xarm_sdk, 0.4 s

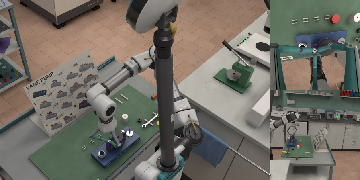R 369 -6 95, 0 -9 -100, -60 -80 7, 16, tips 0 -14 167, 13 7 167, -12 8 167. Camera -281 596 1375, 45 -53 -72, -73 -68 5
arm.set_servo_cartesian([368.7, -5.7, 95.3, 176.0, -3.0, -36.7])
arm.set_gripper_position(78)
arm.move_thumb(0.0, -14.4, 167.2)
arm.move_index(12.5, 7.4, 167.2)
arm.move_middle(-12.4, 7.5, 167.1)

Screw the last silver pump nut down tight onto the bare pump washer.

arm.set_servo_cartesian([369.6, -5.6, 89.8, 175.9, -3.0, -36.8])
arm.set_gripper_position(40)
arm.move_thumb(0.0, -9.4, 167.2)
arm.move_index(8.6, 5.4, 167.2)
arm.move_middle(-8.4, 4.5, 167.1)
